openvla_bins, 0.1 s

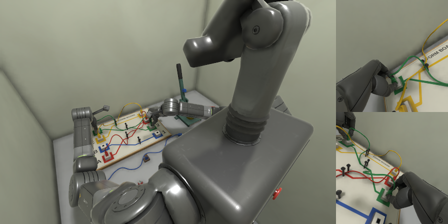R -92 63 906, -18 75 64, -55 -62 57, 0, tips 16 38 123, 17 59 126, 7 45 63, -11 43 56, -22 42 51. L -405 85 871, 2 71 71, 54 59 -60, 0, tips 16 -38 123, 16 -60 126, 7 -45 63, -10 -42 56, -22 -42 51. Base. Camera 674, 1 -78 -63

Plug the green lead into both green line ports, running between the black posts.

128 128 128 128 128 128 0 128 128 128 128 128 128 128 128 128 128 128 128 128 128 128 128 129 128 133 131 125 0 128 125 127 129 131 127 128 128 128 128 128 128 128 128 128 128 128 128
